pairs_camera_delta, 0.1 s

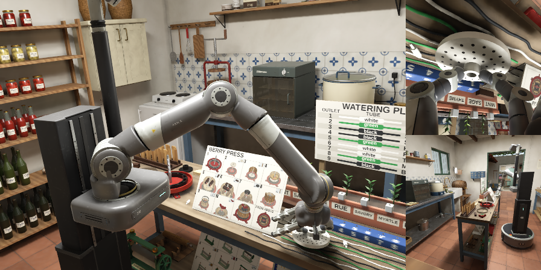R 389 343 1246, 18 65 74, -97 1 23, 23, tips 0 -27 177, 30 127 155, 0 19 176, -30 127 155. Base. Camera 799, -8 -95 -30

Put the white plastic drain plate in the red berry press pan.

position x=-7 y=-45 z=-19 rotation rx=+0.0 ry=+0.5 rz=+0.2 grip=-14 thumb thumb_x=+0 thumb_y=+7 thumb_z=-2 index index_x=+0 index_y=+0 index_z=+0 middle middle_x=+0 middle_y=-12 middle_z=-5 ring ring_x=+0 ring_y=+0 ring_z=+0 | base forward=+0 left=+0 turn_left=+0.0
